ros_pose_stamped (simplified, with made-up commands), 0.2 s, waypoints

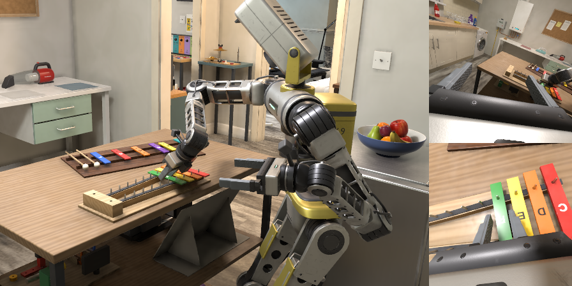R 431 -183 886, 47 -45 -76, -69 -72 0, 34. L 277 341 1091, 91 -42 -7, -41 -91 8, 110. Base. Camera 440 1417 1492, -10 -95 -29, -99 10 4
right_pose: {position: {x: 0.4307, y: -0.1828, z: 0.8863}, orientation: {x: 0.871, y: -0.350, z: 0.319, w: 0.128}}
right_gripper: {position: 0.0336}
left_pose: {position: {x: 0.2772, y: 0.3406, z: 1.0910}, orientation: {x: 0.720, y: -0.128, z: 0.659, w: 0.174}}
left_gripper: {position: 0.1100}
base: {forward: 0.0000, left: 0.0000, turn_left: 0.000}

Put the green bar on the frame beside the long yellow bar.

right_pose: {position: {x: 0.4301, y: -0.1837, z: 0.8909}, orientation: {x: 0.871, y: -0.350, z: 0.319, w: 0.129}}
right_gripper: {position: 0.0389}
left_pose: {position: {x: 0.2770, y: 0.3404, z: 1.0912}, orientation: {x: 0.720, y: -0.128, z: 0.659, w: 0.174}}
base: {forward: -0.0001, left: 0.0000, turn_left: 0.000}
